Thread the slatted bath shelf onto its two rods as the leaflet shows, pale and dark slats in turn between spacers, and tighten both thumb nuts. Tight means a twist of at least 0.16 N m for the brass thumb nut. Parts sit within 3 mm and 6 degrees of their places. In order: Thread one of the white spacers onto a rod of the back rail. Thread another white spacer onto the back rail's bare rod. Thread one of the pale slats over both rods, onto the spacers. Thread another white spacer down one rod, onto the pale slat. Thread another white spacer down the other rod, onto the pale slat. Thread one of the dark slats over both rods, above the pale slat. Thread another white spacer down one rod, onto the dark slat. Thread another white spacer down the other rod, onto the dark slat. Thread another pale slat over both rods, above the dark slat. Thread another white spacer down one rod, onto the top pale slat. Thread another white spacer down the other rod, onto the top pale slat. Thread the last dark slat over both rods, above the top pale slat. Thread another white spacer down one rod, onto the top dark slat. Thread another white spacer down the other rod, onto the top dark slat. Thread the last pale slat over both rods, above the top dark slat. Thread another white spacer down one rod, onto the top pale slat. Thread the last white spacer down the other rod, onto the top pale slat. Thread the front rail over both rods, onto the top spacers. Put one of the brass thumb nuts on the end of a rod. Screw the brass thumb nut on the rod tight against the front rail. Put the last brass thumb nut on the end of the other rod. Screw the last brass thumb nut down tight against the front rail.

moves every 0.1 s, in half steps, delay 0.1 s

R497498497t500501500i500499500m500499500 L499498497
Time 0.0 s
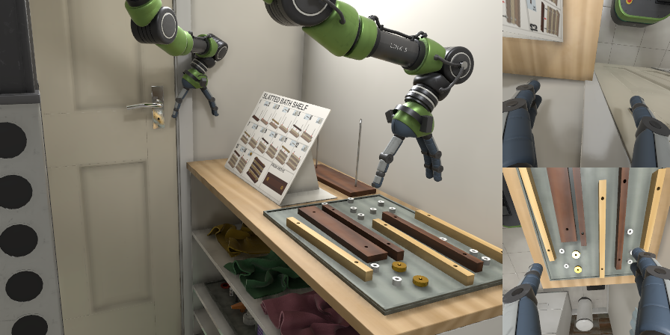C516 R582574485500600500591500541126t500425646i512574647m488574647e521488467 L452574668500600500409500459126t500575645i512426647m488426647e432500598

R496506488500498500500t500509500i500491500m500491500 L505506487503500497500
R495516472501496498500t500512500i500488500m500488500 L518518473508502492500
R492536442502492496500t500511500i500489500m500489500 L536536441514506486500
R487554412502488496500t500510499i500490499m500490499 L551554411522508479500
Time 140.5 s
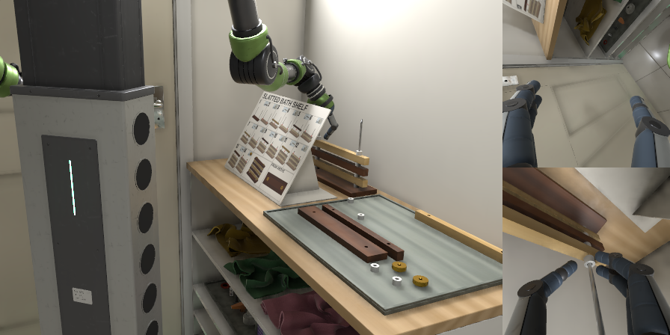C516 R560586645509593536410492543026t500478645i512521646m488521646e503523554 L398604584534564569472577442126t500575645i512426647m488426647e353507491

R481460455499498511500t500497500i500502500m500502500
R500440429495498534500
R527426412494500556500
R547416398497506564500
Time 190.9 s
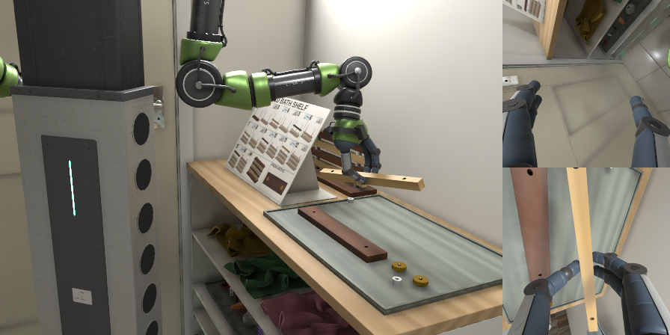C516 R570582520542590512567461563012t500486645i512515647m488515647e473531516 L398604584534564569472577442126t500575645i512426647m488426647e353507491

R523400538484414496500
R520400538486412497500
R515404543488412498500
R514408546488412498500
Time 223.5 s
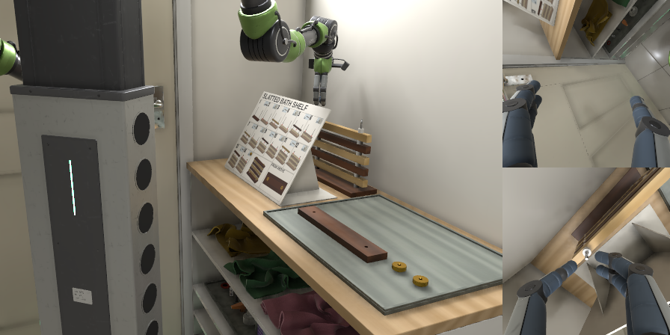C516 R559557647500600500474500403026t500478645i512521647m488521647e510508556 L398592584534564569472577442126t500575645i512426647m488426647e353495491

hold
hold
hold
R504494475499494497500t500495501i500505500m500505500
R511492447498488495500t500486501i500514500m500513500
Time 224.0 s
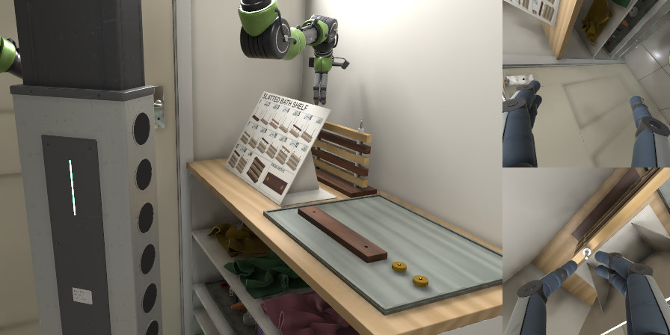C516 R559556646500600500474500403026t500478645i512521647m488521647e510507556 L398591584534564569472577442126t500575645i512426647m488426647e353494491

R522488405499476490500t500481501i500519500m500519500
R530486375500468488500t500485500
R537484354500462487500
R539484346500458488500
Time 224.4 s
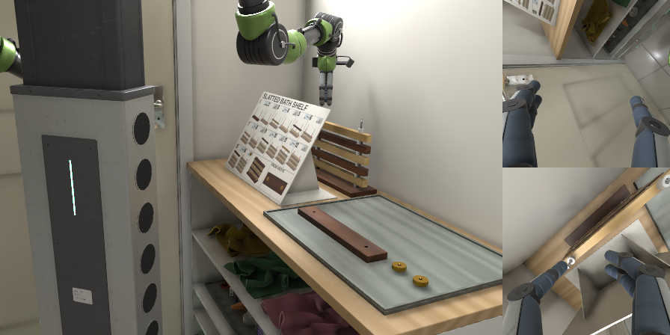C516 R562555634505600500486500401059t500461646i512537647m488537647e507511547 L398591584534564569472577442126t500575645i512426647m488426647e353494491

R541486342500456488500
R541488342499456490500
R539492341498456492500
R536496342497454494500
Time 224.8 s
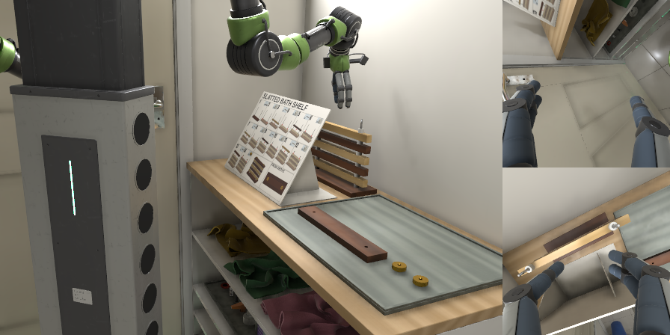C516 R570552607512599502511501401065t500458646i512540647m488541647e502516532 L398591584534564569472577442126t500575645i512426647m488426647e353494491

R530506341494452494500
R521516341491450495500
R504532343487450495500
R487546349485450494500
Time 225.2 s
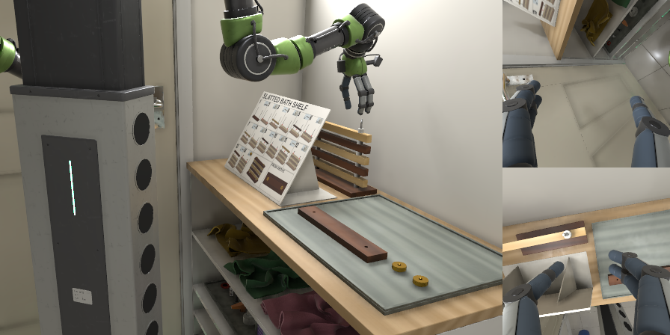C516 R575553581515599504537498407066t500458646i512540647m488541647e498517524 L398591584534564569472577442126t500575645i512426647m488426647e353494491

R464566362483452493500
R445582376481452492500
R426596393481452492500
R415604406482452490500
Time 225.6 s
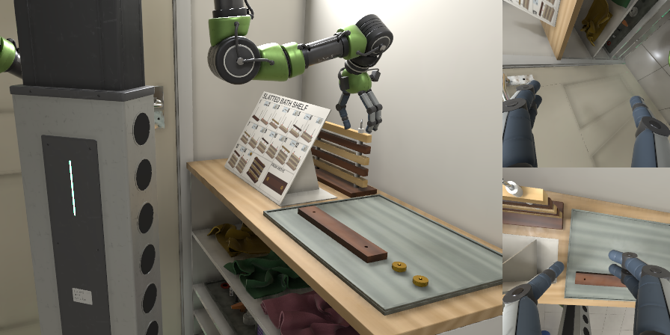C516 R571563556519598501562489422066t500458646i512540647m488541647e489518518 L398591584534564569472577442126t500575645i512426647m488426647e353494491

R410608414487450491500
R413610418489444494500
R423610417492434498500
R437604415494426503500
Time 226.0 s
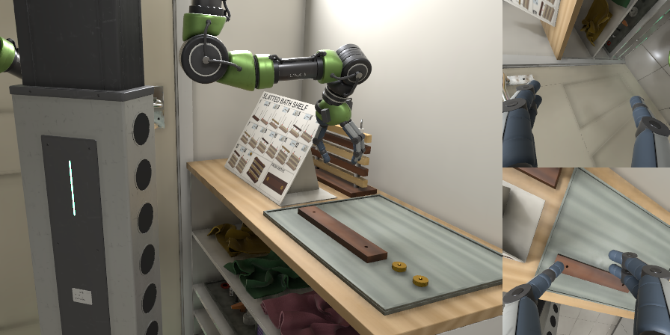C516 R557581541524597500581480445066t500458646i512540647m488541647e473517515 L398591584534564569472577442126t500575645i512426647m488426647e353494491

R458592418494420511500
R481574421493418517500
R505556425489418519500
R521542429486422522500
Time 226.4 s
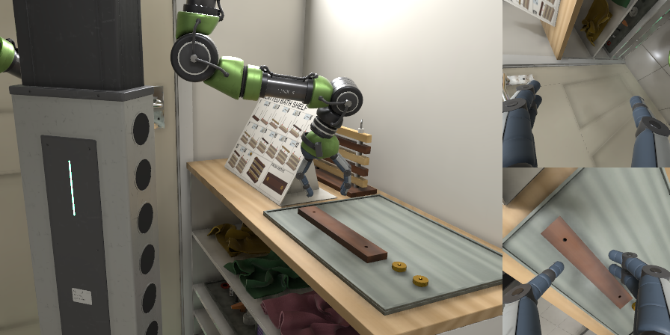C516 R548597527519598507597482486066t500458646i512540647m488541647e472517517 L398591584534564569472577442126t500575645i512426647m488426647e353494491

R530528441485432519500
R530516453485446515500
R524508468488462509500
R518504480490476506500
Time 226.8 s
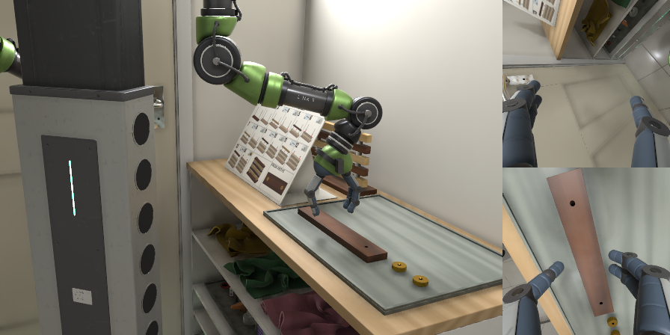C516 R552603516505600505596493528066t500458646i512540647m488541647e484518518 L398591584534564569472577442126t500575645i512426647m488426647e353494491

R511502488494486503500
R507500492496490503500
hold
hold
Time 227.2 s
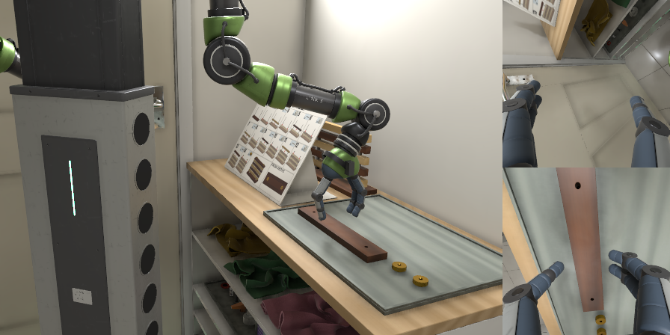C516 R554604513502600502592498539066t500458646i512540647m488541647e488518518 L398591584534564569472577442126t500575645i512426647m488426647e353494491

R502500501
hold
hold
hold
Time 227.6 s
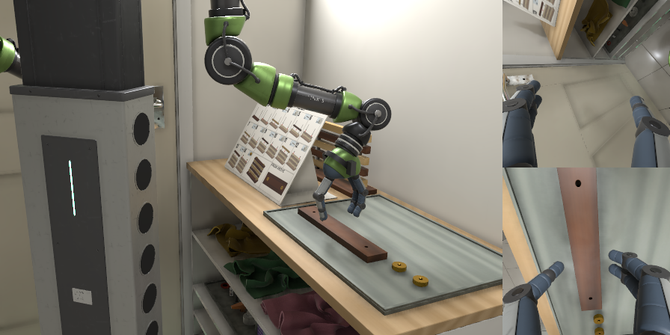C516 R554604513502600501592498540066t500458646i512540647m488541647e489518518 L398591584534564569472577442126t500575645i512426647m488426647e353494491

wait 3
R499500502
hold
hold
R499522502
R499542502
R499552502
R500546500t500504500i500496500m500496500
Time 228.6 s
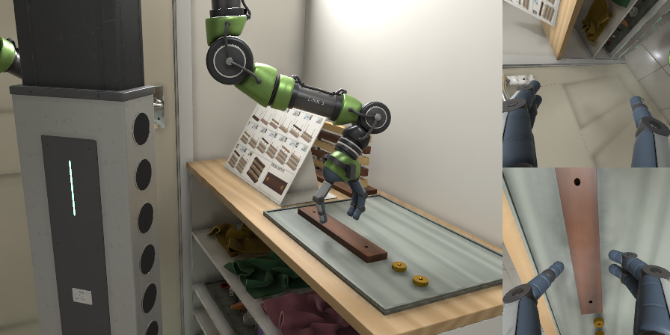C516 R554607513502600501592498540066t500458646i512540647m488541647e490518518 L398591584534564569472577442126t500575645i512426647m488426647e353494491

R500532500498500499500t500505500i500495500m500495500
Ri500495500
Rt500505500i500495500m500495500
Rt500505500i500495500m500495500
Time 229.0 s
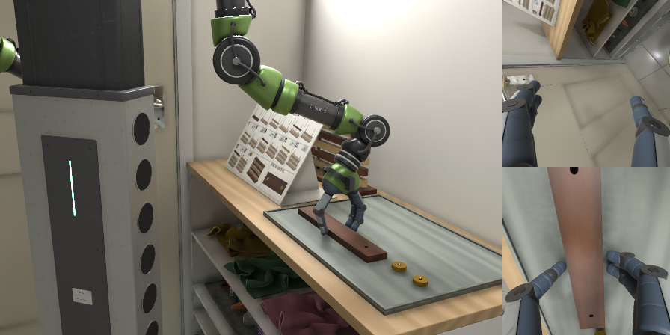C516 R555614513502600501592498540058t500462646i512537647m488537647e493518518 L398591584534564569472577442126t500575645i512426647m488426647e353494491

Rt500505500i500495500m500494500
R500500500t500506500i500495500m500494500
Rt500500499i500499500m500494500
R500494500501498498500t500512497i500491498m500491498
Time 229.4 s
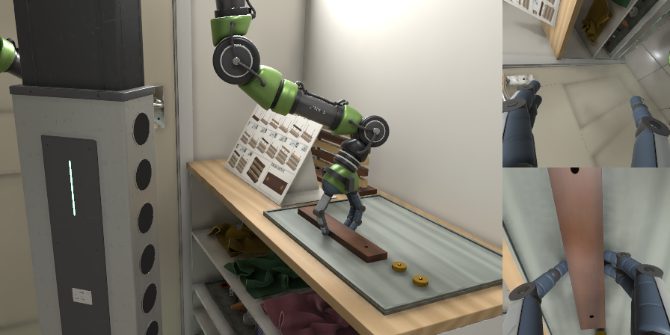C516 R554614513502600501592498540049t500466646i512532647m488532647e493518518 L398591584534564569472577442126t500575645i512426647m488426647e353494491

R500468504501494498500t500524492i500482495m500483495
R500440512502484496500t500533487i500475492m500476492
R505426528501462494500t500532488i500476493
R508426543503438490500i500475493m500474492
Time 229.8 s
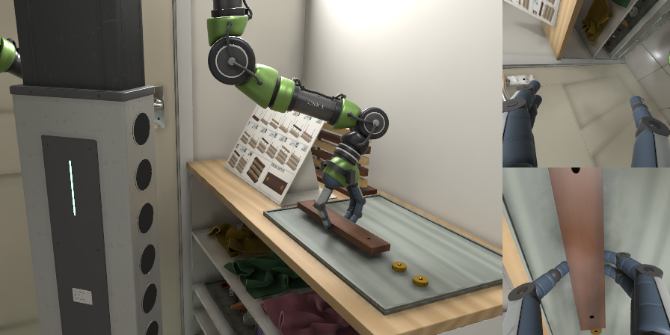C516 R555608515503600502589496545046t500469644i512531646m488531647e490518518 L398591584534564569472577442126t500575645i512426647m488426647e353494491

R510432556507422488500t500530489i500474492
R510434560508416489500
R511436563508414490500
R513436564509412491500
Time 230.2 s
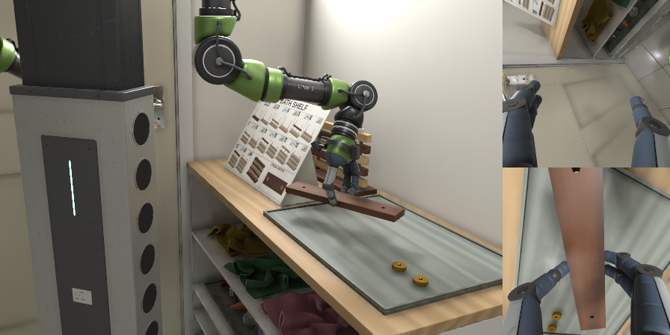C516 R557596524508599508561489579045t500469644i512531646m488531647e482518517 L398591584534564569472577442126t500575645i512426647m488426647e353494491

R514432567510412494500
R514428569510412499500
R515420572508412502500
R516412575507414504500
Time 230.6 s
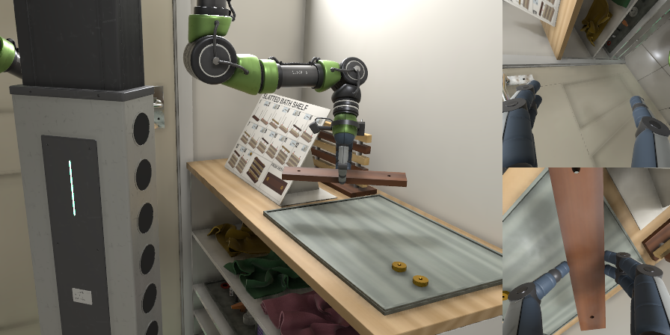C516 R559585535504599516513483598045t500469644i512531646m488531647e478518515 L398591584534564569472577442126t500575645i512426647m488426647e353494491

R521396578505414507500
R527384583504414509500
R534376587502414508500
R541376588502414508500
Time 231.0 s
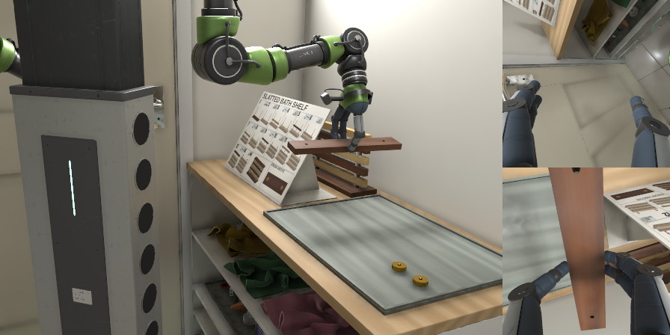C516 R563567549491598518465480591045t500469644i512531646m488531647e484518516 L398591584534564569472577442126t500575645i512426647m488426647e353494491

R541388591503412506500
R538404594506412506500
R529428598505412503500
R521446603506412501500
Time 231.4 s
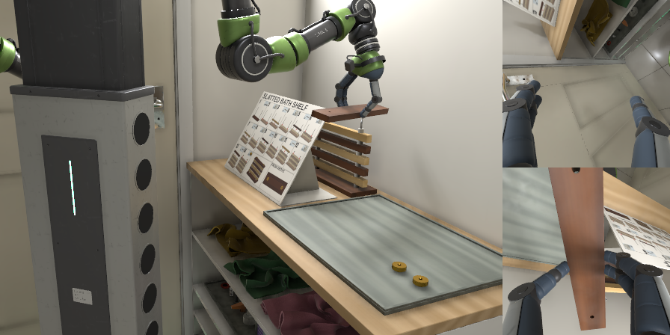C516 R570549565480597512425477562045t500469644i512531646m488531647e497518524 L398591584534564569472577442126t500575645i512426647m488426647e353494491

R509466608505412498500
R500480616505414496500
R486498625505414491500
R473514633506416485500
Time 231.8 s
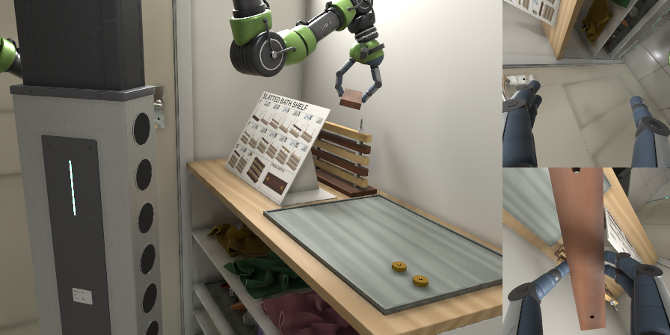C516 R571544583476597502404476516045t500469644i512531646m488531647e505515532 L398591584534564569472577442126t500575645i512426647m488426647e353494491

R459534637507420479500
R449546634507430474500
R448546611508446477500
R455540582508462481500
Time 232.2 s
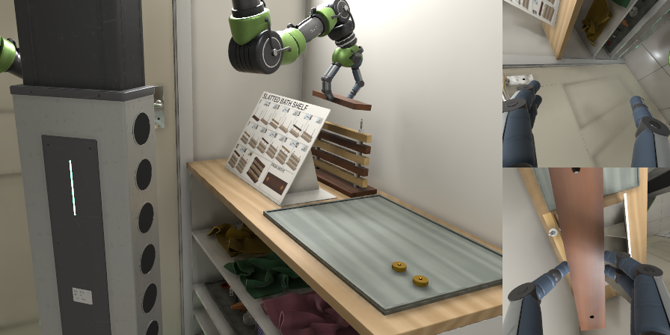C516 R566549606489599496405488471045t500469644i512531646m488531647e504514538 L398591584534564569472577442126t500575645i512426647m488426647e353494491

R470528550507478488500
R483518527507488492500
R490510515506494494500
R492508511
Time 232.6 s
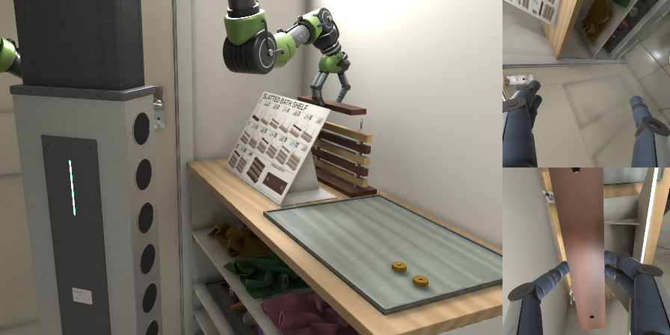C516 R561554615496600498409496458045t500469644i512531646m488531647e500515539 L398591584534564569472577442126t500575645i512426647m488426647e353494491

R492504507502498496500
hold
hold
hold
